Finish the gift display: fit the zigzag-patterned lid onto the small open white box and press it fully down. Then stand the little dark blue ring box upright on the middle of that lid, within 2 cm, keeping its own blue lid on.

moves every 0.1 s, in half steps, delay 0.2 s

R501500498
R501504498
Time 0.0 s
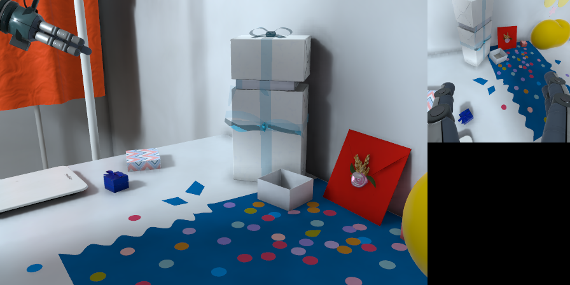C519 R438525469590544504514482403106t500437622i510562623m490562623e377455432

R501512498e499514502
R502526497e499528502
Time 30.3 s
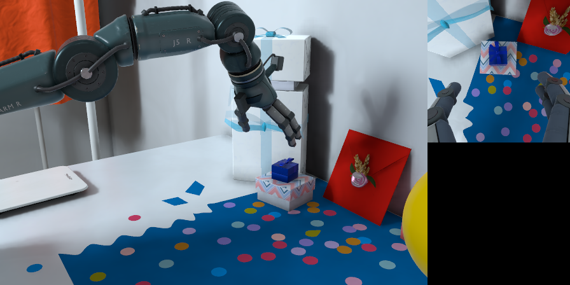C519 R524565459532588536575500434094t500445622i510554624m490554624e452527423

hold
hold
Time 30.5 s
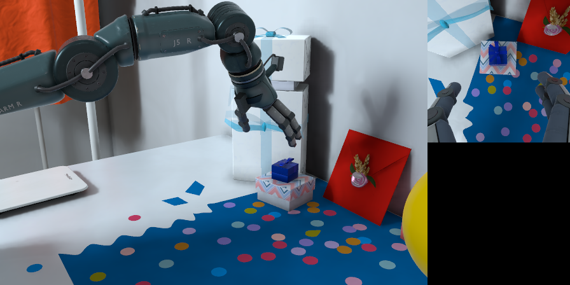C519 R524565459532588536575500434094t500445622i510554624m490554624e452527423

hold
hold
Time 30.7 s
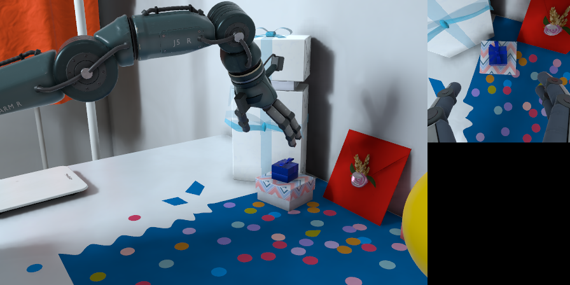C519 R524565459532588536575500434094t500445622i510554624m490554624e452527423

hold
hold
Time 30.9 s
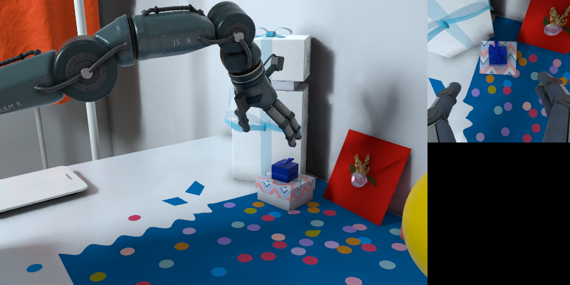C519 R524565459532588536575500434094t500445622i510554624m490554624e452527423

done
